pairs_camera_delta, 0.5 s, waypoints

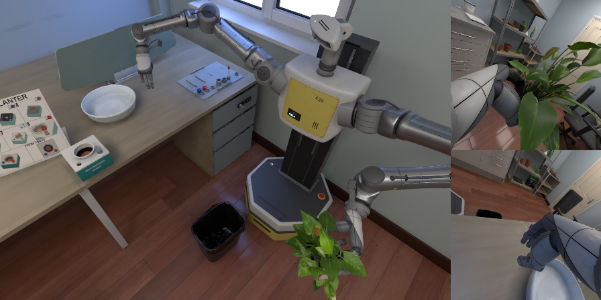R -385 -344 1320, -1 66 75, 11 74 -66, 29, tips 15 28 134, 25 73 135, 7 74 135, -11 43 71. L 258 278 690, -86 49 14, -31 -72 63, 71, tips 12 -8 134, 25 -100 137, 8 -92 135, -11 -47 60. Base. Camera 1681, 1 -66 -75

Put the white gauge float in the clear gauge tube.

R: position x=+0 y=+0 z=+0 grip=-1 thumb thumb_x=+0 thumb_y=+0 thumb_z=+0 index index_x=+0 index_y=+0 index_z=+0 middle middle_x=+0 middle_y=+0 middle_z=+0 ring ring_x=+0 ring_y=+0 ring_z=+0 | L: position x=+0 y=+0 z=+0 rotation rx=-0.1 ry=+0.0 rz=+0.0 grip=-15 thumb thumb_x=-6 thumb_y=-16 thumb_z=-1 index index_x=+0 index_y=+0 index_z=+0 middle middle_x=+0 middle_y=+14 middle_z=-2 ring ring_x=+0 ring_y=+0 ring_z=+0 | base forward=+23 left=+92 turn_left=-17.6
